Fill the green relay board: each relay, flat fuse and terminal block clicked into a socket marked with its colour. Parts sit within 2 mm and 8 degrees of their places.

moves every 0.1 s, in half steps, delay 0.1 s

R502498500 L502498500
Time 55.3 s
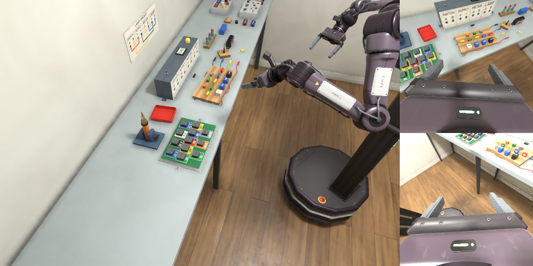C550 R655708559436557449443509582110e774654587 L555694487450566556575499567110e648674410

R502492500 L502492498
R502480500e498482500 L502478498e498482500
R502464498e498464500 L502464500e500464502
R502456498e498456500 L502456500e500456500
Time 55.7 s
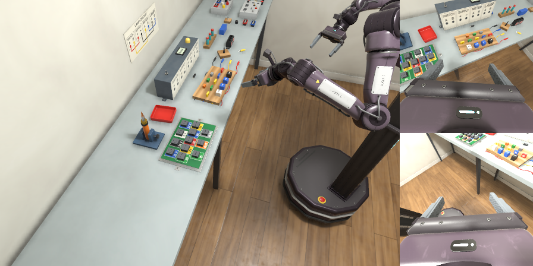C550 R655705559436557449443509582110e774653587 L555690487450566556575499567110e647672410

R502456498e498458500 L504456498e498458500
R502464500e498464500 L504464498e500462502
R502480500e498478498 L502480500e500478502
hold
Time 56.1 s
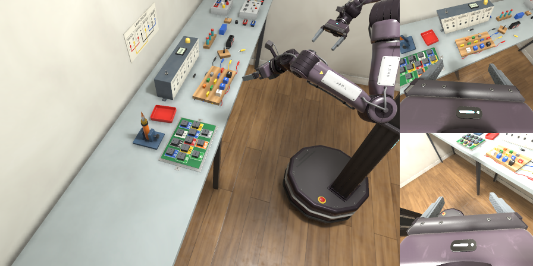C550 R655697559436557449443509582110e773643587 L555682487451566556575499566110e648663410

hold
hold
L502496498
hold
B501502502
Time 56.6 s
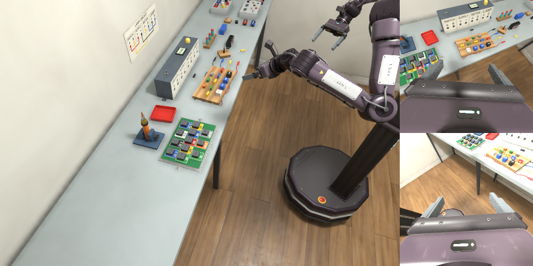C550 R655697559436557449443509582110e773643587 L555682487450566556575499567110e648662410

B505506506
B510512512
B515518519
B519524525
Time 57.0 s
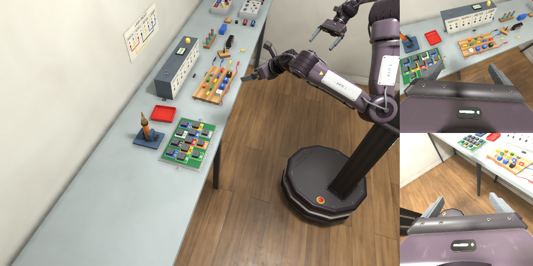C550 R650696558437557447441509580110e768643588 L552681483449566555573500569110e646662409

B523529531
B526535536
B529539540
B533543544
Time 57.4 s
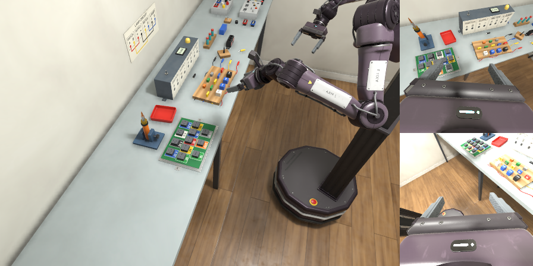C550 R624697550443557441433509574110e742643593 L534681467444566549566500576110e636662403

B535547548
B537550552
B539552554
B540554556
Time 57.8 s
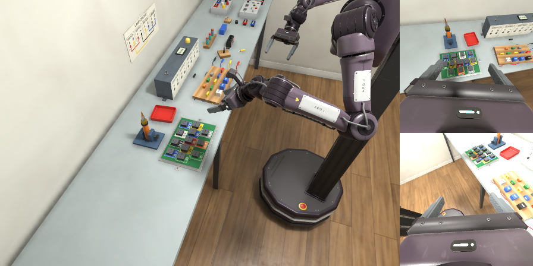C550 R588697535453557433422509563110e699643594 L511681438437566540553500585110e623662391

B541556557
B541556557
R504498498 B541556557
B540554556
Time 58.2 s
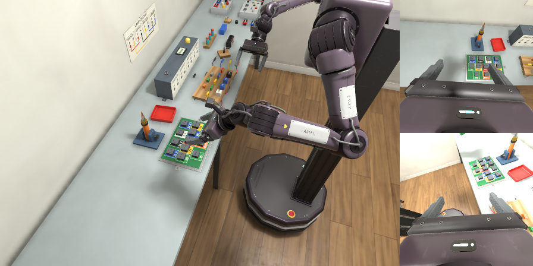C550 R549697509465557426413509548110e649642588 L491682401431566528537499593110e610662375

B540553555
B538551552
B536548549
B533544546
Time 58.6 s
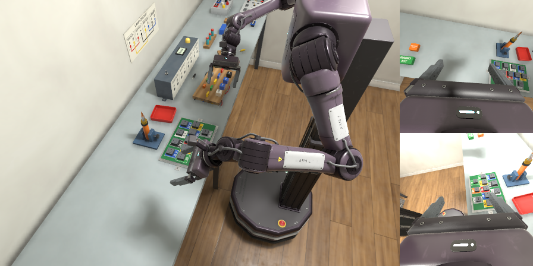C550 R517697480478557421406509533110e602642574 L479682363427566516521499598110e600662357

B530540542
B527536537
B524531532
B520525526
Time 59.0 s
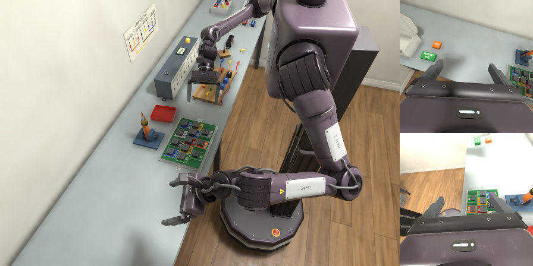C550 R498696454488557419403509520110e568642558 L474682333426566507509499600110e595662342

B515519521
B511514515
B507508509
hold
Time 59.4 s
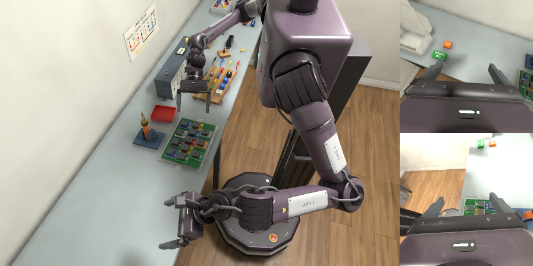C550 R489697442493557418401509515110e551642548 L473682319425566503503499600110e593662335

hold
R503502510501508492500
R504506516502516484500
R502510524501526474500
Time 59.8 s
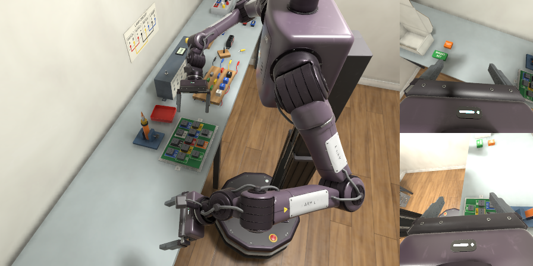C550 R490697443492558419403513519110e550642547 L473681320425566502503500600110e593662334

R501512532503536464500
R503514536504540459500
R506512538502542462500
R508514539502542462500
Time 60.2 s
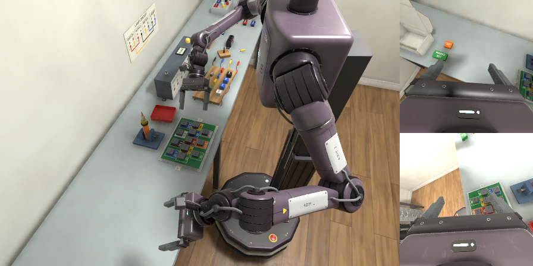C550 R490700450487562423418538544110e554640550 L473682319425566502503499600110e592662334

R506514540502542460500
R506512540500544460500
R504512540500546462500
R506512538501546464500
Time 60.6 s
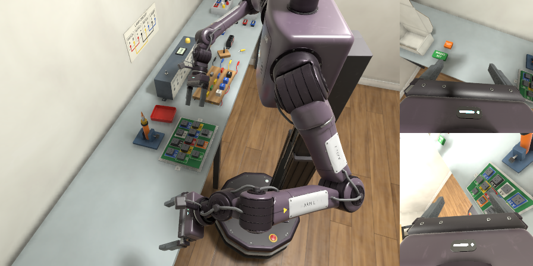C550 R491703459482568429453558567110e559635552 L473682319425566502503499600110e592662334

R506510538501546464500
R506510540499546464500
R506510540499546466500
R506510540499548466500
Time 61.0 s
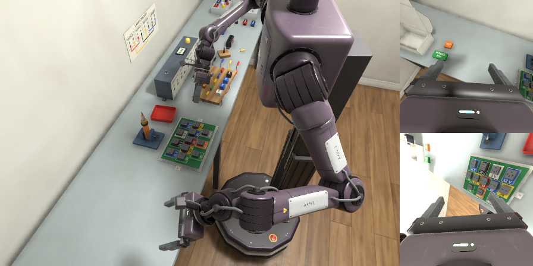C550 R492706467478573435496566575110e563630555 L473682319425566502503499600110e592662334

R506510540499548466500
R506510540499548468500
R506510540497550470460
R506510540497550470460
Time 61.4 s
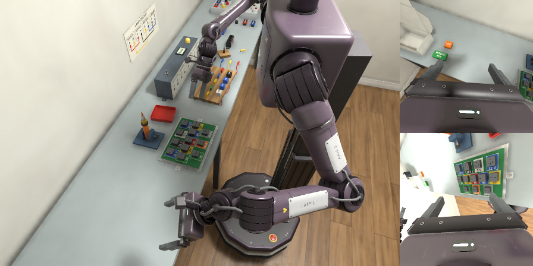C550 R493708476474578444540562567110e566624557 L473682319425566502503499600110e592662334

R508508539497550470460
R506506542497552472500
R506508542497552472460
R506508542498552474460
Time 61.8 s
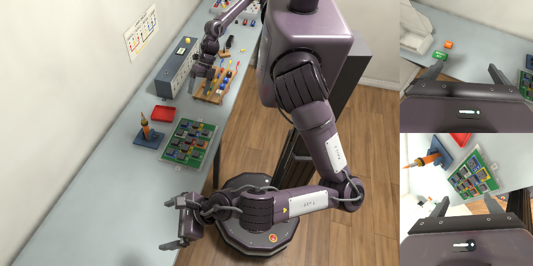C550 R494710485471583452575550542077e567618558 L473682319425566502503499600110e592662334

R506508542498554476473
R508508539496554476500
R508508541496554476500
R508508541496554478500
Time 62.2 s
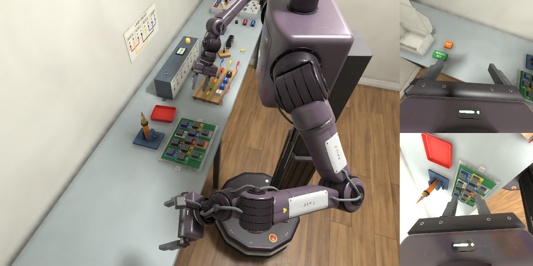C550 R495712494470588462594534505043e568613559 L473682319425566502503499600110e592662334

R508510541496556480500
R506510542496556482500
R506510542496556482500
R508510541496556484500
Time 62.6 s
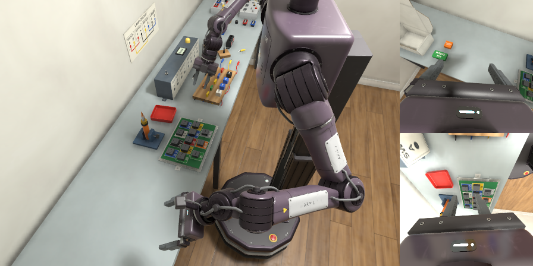C550 R496714504469591472591520464043e568608559 L473682319425566502503499600110e592662334

R508512541497556486500
R508514543497558486500
R508514541497558488500
R508516541497558490500
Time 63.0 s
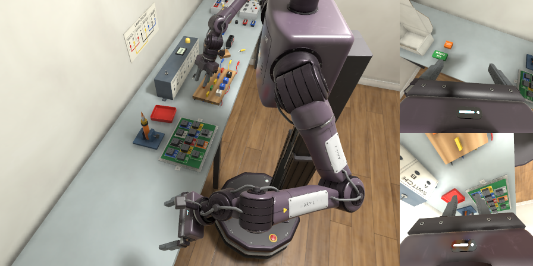C550 R497717513470594483568509427043e568606559 L473682319425566502503499600110e592662334

R508518543497558492500
R508520543497558492500
R506522544497558494500
R508524541496558496500
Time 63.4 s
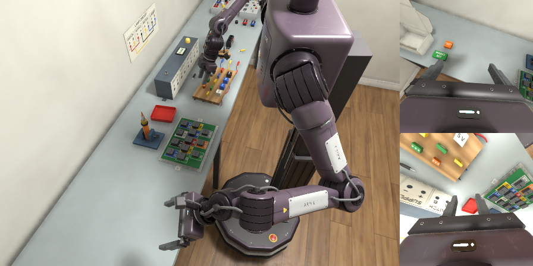C550 R499722523471595494530504405043e568607559 L473682319425566502503499600110e592662334

R508526543496558498500
R508528543498558500500
R508530543498558500500
R508534545498550502500
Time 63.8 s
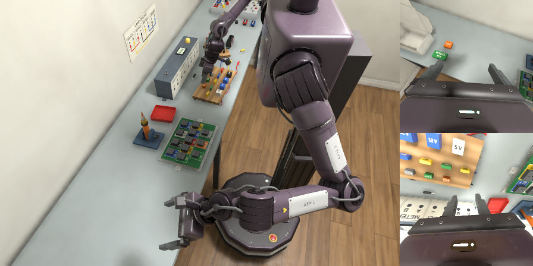C550 R500728533472596505485501401043e568610559 L473681320425566502503499600110e592662334

R509538547500540502500
R508536541500524502500
R505528532
R506514518
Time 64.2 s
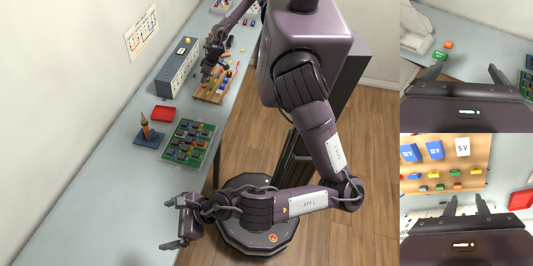C550 R502737543473595512461500408043e569615558 L473681320425566502503499600110e592662334

hold
hold
hold
hold
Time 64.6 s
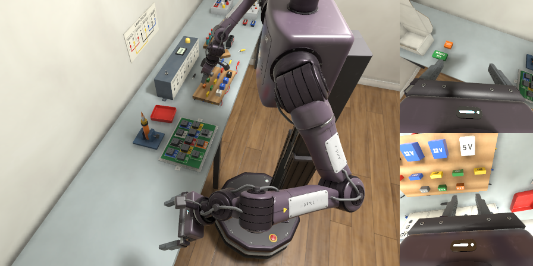C550 R502738544472595512461500408043e569616558 L473681320425566502503500600110e592662334

hold
R500498496
hold
R502498498
hold
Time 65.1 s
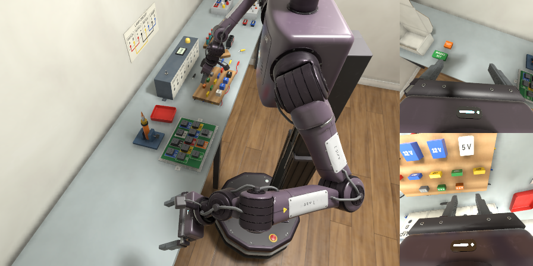C550 R502737543472595512461500408043e569616558 L473681320425566502503499600110e592662334

hold
R508498483
R515502464
R521516448
R522528442
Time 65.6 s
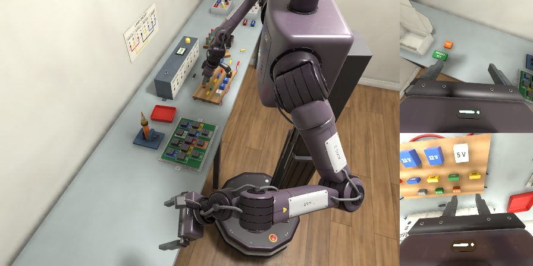C550 R504738538473595512461500408043e569617558 L473681320425566502503500600110e592662334

R516534460
R509534485
R504522498
hold
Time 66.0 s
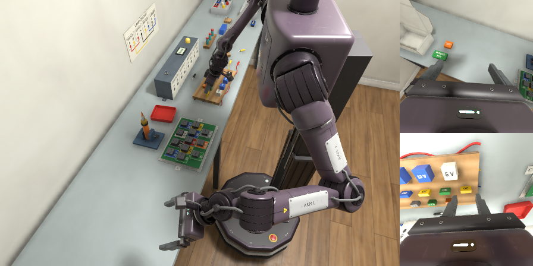C550 R506746531473595512461500408043e570625556 L473682319425566502503499600110e592662334

hold
hold
R500510498500502500500
R500522500
R500528500
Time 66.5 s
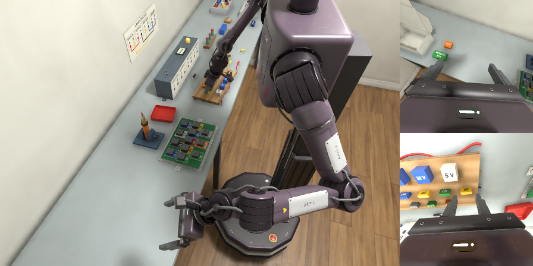C550 R506747531473595512461500408043e571627556 L473681319425566502503499600110e592662334

R500528500
R502522500
R502514500
R502506500
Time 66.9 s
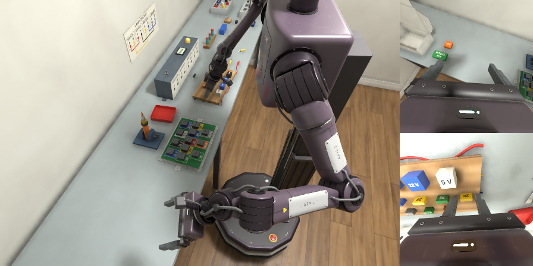C550 R506753531473596512460500408043e571632554 L473682320425566502503499600110e592662334

hold
hold
R500498500500500500474
hold
hold
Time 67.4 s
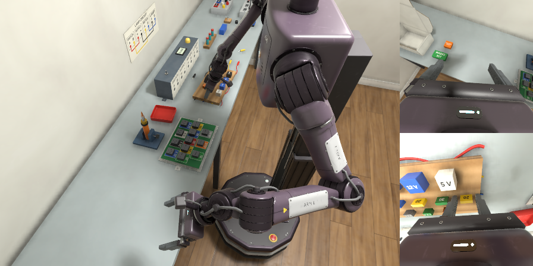C550 R506754531473596512460500408043e571633554 L473682319425566502503499600110e592662334

R502500500
hold
hold
hold
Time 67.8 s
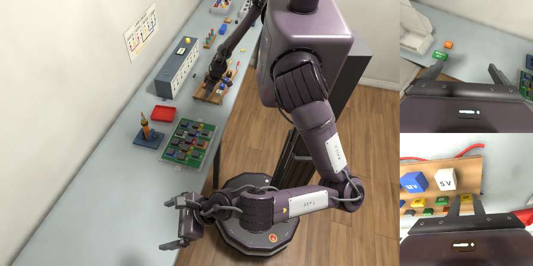C550 R506754531473595512460500408028e571633554 L473682319425566502503499600110e592662334

hold
R502478500
R501456494
R493438473
R487430447
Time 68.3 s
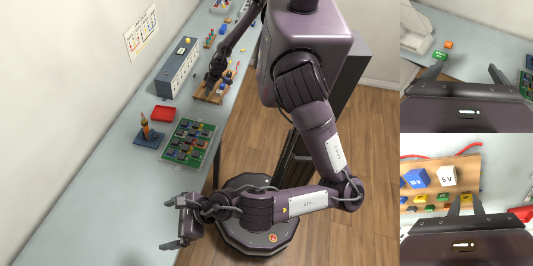C550 R506749531473595512460500408028e571629555 L473681320425566502503500600110e592662334

R476442422500498500500
R471464404500496500500
R470482396
R470492394500498500500e474588458
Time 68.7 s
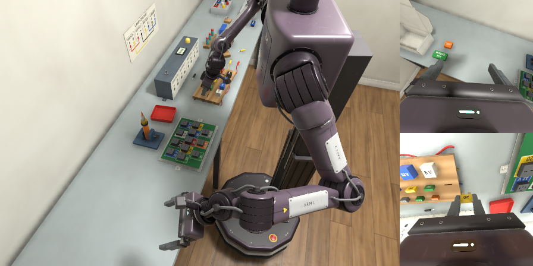C550 R501737515473595511462500408028e569632554 L473682319425566502503499600110e592662334

R470498394500498500500e467590447
R470500394500498500500e464590437
R470500392500496500500e461584429
R470498394
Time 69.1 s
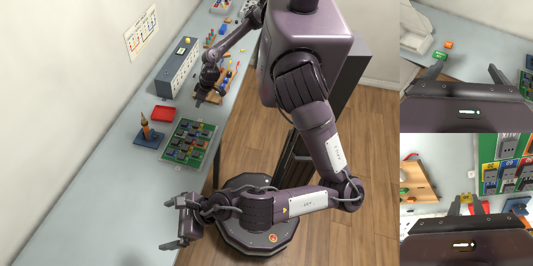C550 R493737491473596511463500407028e562652543 L473682319425566502503499600110e592662334

R470498394500498500500
R470500394500498500500
R470502396500498500500
R470502396
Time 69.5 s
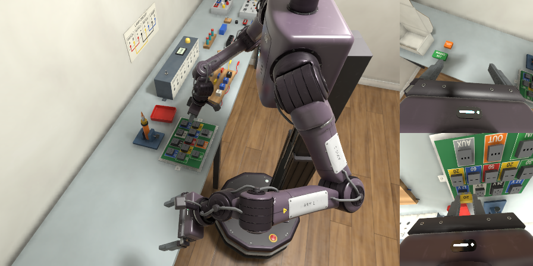C550 R486737468473596511465500406028e554667524 L473682319425566502503499600110e592662334

R470508398498498502500e445516427
R475516404498496500500e438504438
R482524433
R491530465
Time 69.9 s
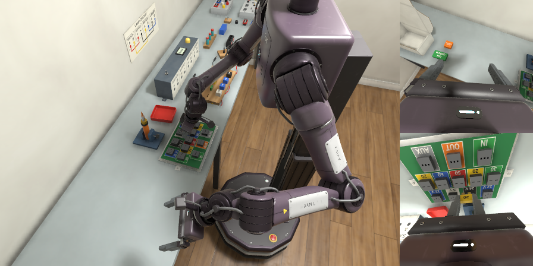C550 R478739445472596510467501406028e542672507 L473682319425566502503499600110e592662334

R497526488
R502518500
R502508504500500502500
R502502504
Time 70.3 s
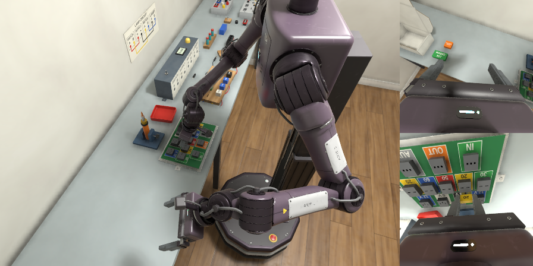C550 R477745440473596510467500406028e537671505 L473682319425566502503499600110e593662334

hold
hold
hold
hold
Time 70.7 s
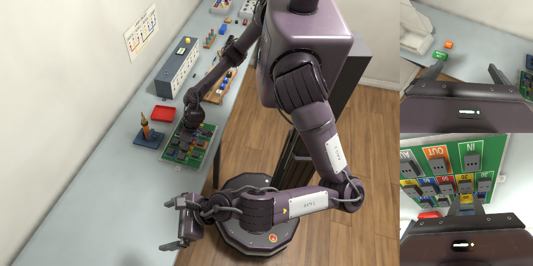C550 R477745440472595510467500406028e537671505 L473682319425566502503499600110e592662334

R504500504
hold
hold
R502498502
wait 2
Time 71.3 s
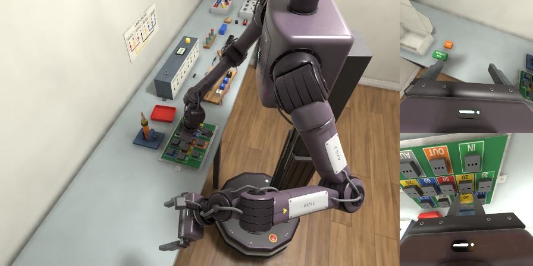C550 R477745440472595510467500406028e537671505 L473682319425566502503499600110e592662334

R504504502
R504508502
R504508502
R504508502
R502508502
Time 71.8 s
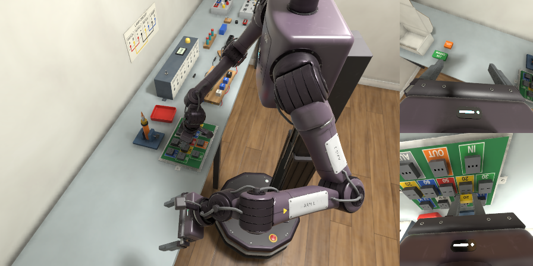C550 R478747440472595510467500406028e537671505 L473682319425566502503499600110e592662334

R502510500
R502516500498498500500
R502522502
R502528502
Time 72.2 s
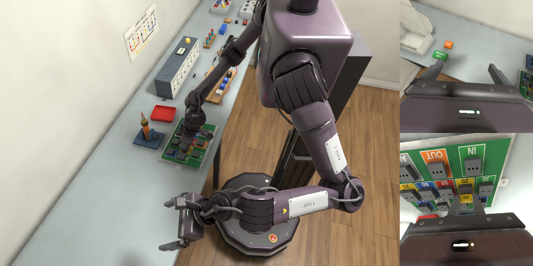C550 R478749440472595510468500405028e536670506 L473682319425566502503499600110e592662334

R502532502
R502528502
R502522504500500498500
R502512504
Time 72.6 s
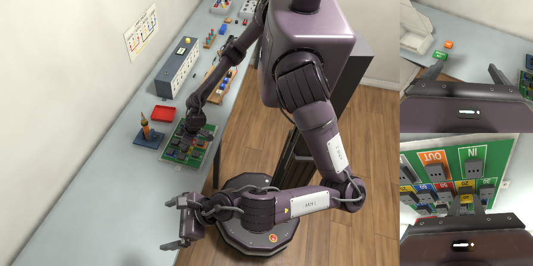C550 R478751440471595510468500405028e535670505 L474681319425566502503499600110e592662334

R502502504
R502496504
R502494502
hold
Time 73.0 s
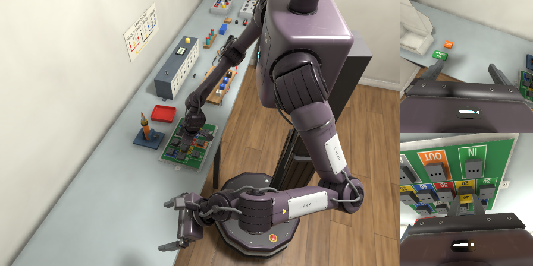C550 R478751440472596509468500405028e535670505 L472682319425566502503499600110e592662334

hold
R502494502
hold
R502494502500500500511
R502496502
R502498502
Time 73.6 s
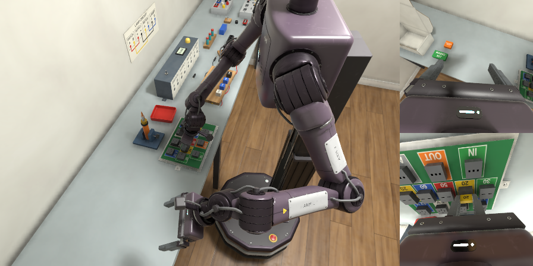C550 R478751440472596509468500405028e536670505 L473682319425566502503499600110e593662334

hold
hold
hold
hold
R502498502
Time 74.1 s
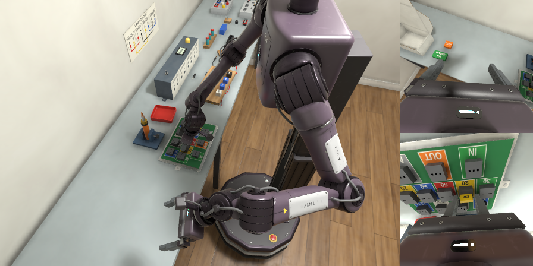C550 R478751440472596510468500405039e535670505 L473682319425566502503499600110e592662334

R504494502
R504478502e500500500
R505460506500502500503
R513446529500508500500
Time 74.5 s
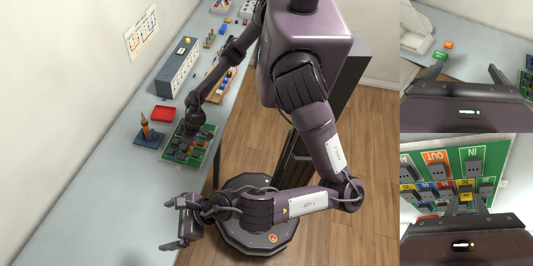C550 R478748440472596510467500405039e536670506 L473682319425566502503499600110e592662334

R525444556500516500500
R536460583500532500500
R544478600500548500500
R548492606500554500500
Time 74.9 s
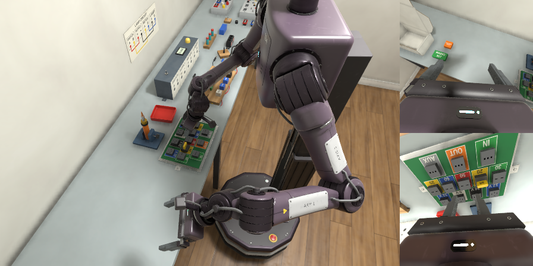C550 R484738453475596514450500413042e549674510 L473682319425566502503499600110e592662334

R548498604502556500500
R548498602502556500500
R548500602500554500500
R548500604500554500500e573490505
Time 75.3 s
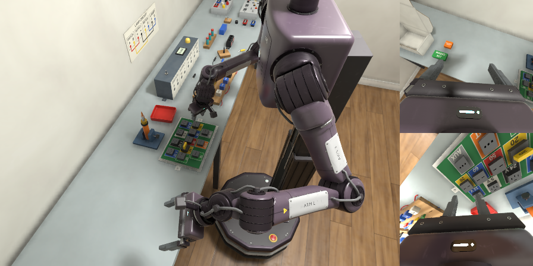C550 R495737476483596523419500442042e569674514 L473682319425566502503499600110e592662334

R550500604502554500500e568492495
R548500600502554500500
R548500598500554500500
R548500600500554500500
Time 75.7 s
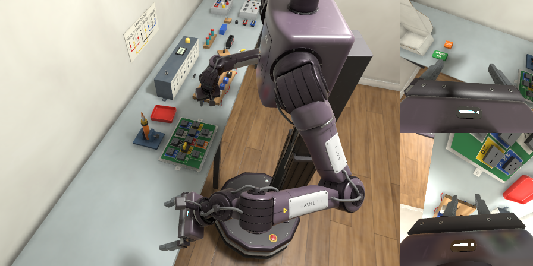C550 R505737499494596528402500480042e586672513 L473682319425566502503499600110e592662334

R548500600502554500500
R550504600502554500500
R547510596500552500500
R542524586500542500500
